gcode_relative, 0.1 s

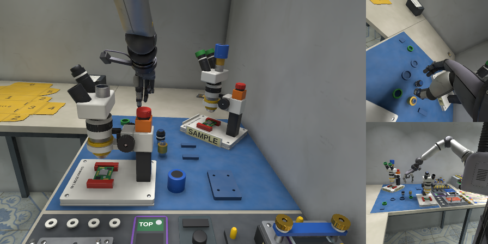R 564 -123 172, -8 0 -100, 87 49 -7, 43, tips 12 12 104, 20 67 105, 6 68 105, -8 34 55. Base. Camera 63 -561 413, 79 46 -42, 53 -85 7

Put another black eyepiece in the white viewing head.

G91 G1 X14.4 Y-4.2 Z-16.8 A1.9 B-0.1 C-4.7 S43.3
